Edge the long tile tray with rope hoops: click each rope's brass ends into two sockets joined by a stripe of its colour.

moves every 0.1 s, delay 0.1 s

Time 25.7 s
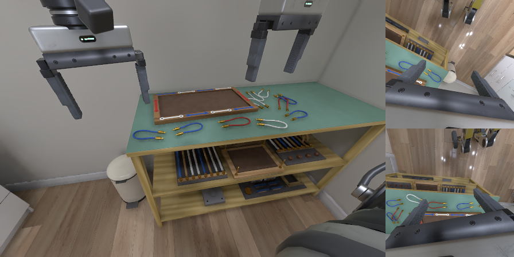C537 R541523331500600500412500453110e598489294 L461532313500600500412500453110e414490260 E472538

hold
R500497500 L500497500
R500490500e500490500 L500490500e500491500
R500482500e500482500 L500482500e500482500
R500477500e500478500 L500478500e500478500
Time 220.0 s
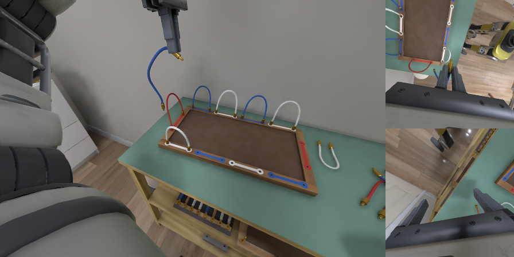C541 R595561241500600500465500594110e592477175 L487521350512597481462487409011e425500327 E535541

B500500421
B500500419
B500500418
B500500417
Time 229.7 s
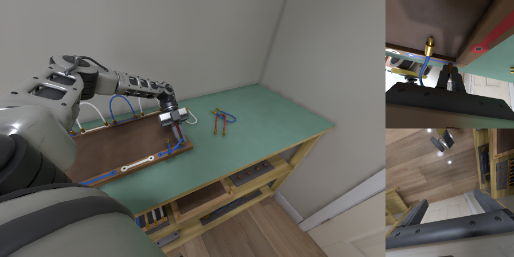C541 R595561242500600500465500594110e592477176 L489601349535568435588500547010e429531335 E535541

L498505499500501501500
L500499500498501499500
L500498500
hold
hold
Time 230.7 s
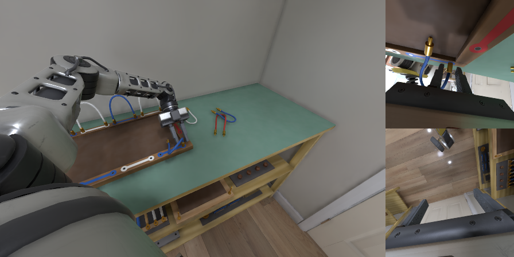C541 R595561242500600500465500594110e592477176 L489601349535567434589500547028e429531335 E535541

hold
hold
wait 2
L499498502
L497495505
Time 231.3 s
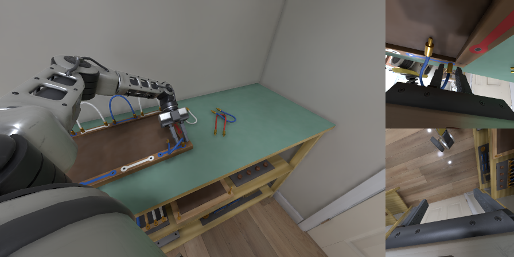C541 R595561242500600500465500594110e592477176 L488601349535567434589500547028e429531335 E535541

L495491509501500501500
L493488511503500501500
L492487511506500502500
L491489509509501503500
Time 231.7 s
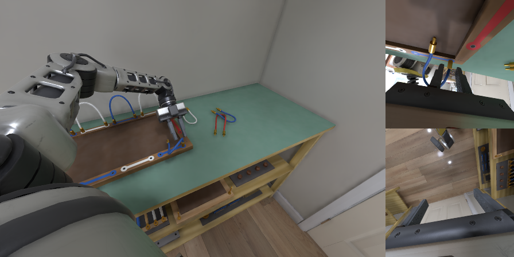C541 R595561242500600500465500594110e592477176 L486596353534570437588499547028e427529335 E535541

L492492505513501505500
L492494502516501506500
L492495500518502507500
L493496500518502507500
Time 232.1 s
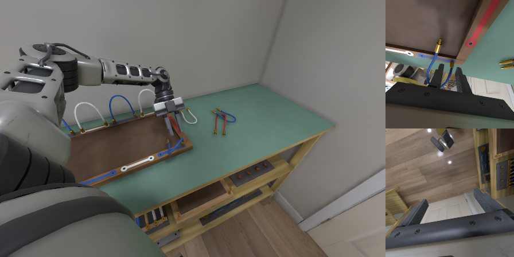C541 R595561242500600500465500594110e592477176 L482594354526585454590497544028e420524331 E535541

L493496500518501507500
L493496500518501507500
L493497499517502508500
L494498498517502508500
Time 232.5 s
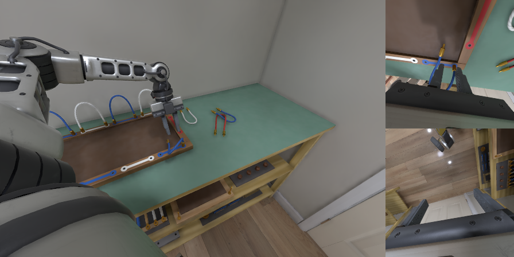C541 R595561242500600500465500594110e592477176 L479592354515597479591495541028e413522327 E535541

L495499497517502508500
L495499495517502508500e491503494
L495500494517502508500e494506496
L495500495517502508500
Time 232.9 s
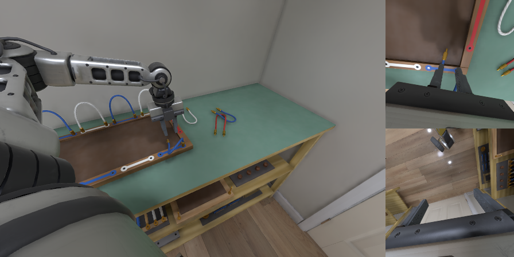C541 R595561242500600500465500594110e592477176 L477591352503600504593496537028e409522324 E535541

L495500495517502508500
L495500495517502509500
L496500495516502508500
L497500496513502507500
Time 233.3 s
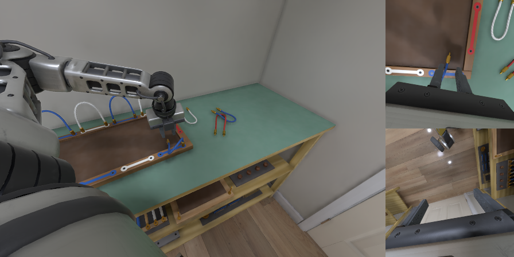C541 R595561242500600500465500594110e592477176 L475591350492595529594498534028e410523325 E535541

L497500497509501505500
L498501498505501503500
hold
L500500500501500501500
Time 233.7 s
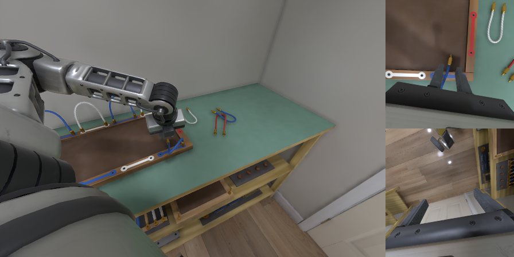C541 R595561242500600500465500594110e592477176 L474591349488592538595500532028e411522326 E535541

hold
hold
hold
L499506502499501500500
